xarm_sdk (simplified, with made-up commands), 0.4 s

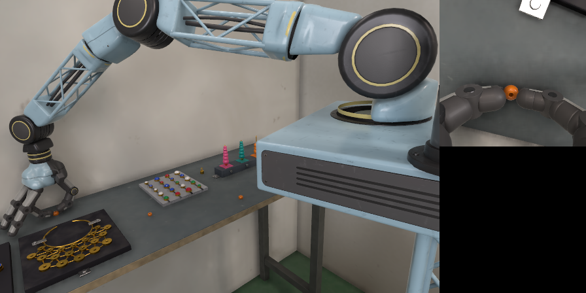R 879 302 8, 0 1 -100, -3 100 1, 10, tips 0 -20 158, 30 124 157, 0 14 160, -30 124 157. Base. Camera -55 582 457, 62 -72 -31, -77 -63 -7
arm.set_servo_cartesian([879.3, 301.6, 7.9, 179.3, 0.2, -178.0])
arm.set_gripper_position(58)
arm.move_thumb(0.0, -19.7, 158.4)
arm.move_index(30.3, 124.4, 156.9)
arm.move_middle(0.0, 14.1, 160.4)
arm.move_ring(-30.3, 124.3, 156.7)
base.move(0.0, 0.0, 0.0)

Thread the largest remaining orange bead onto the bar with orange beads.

arm.set_servo_cartesian([878.9, 301.1, 12.4, 179.3, 0.2, -178.0])
arm.set_gripper_position(0)
arm.move_thumb(0.0, -16.8, 155.9)
arm.move_index(30.3, 118.4, 161.9)
arm.move_middle(0.0, 8.2, 157.1)
arm.move_ring(-30.3, 120.3, 159.7)
base.move(0.1, 0.0, 0.0)
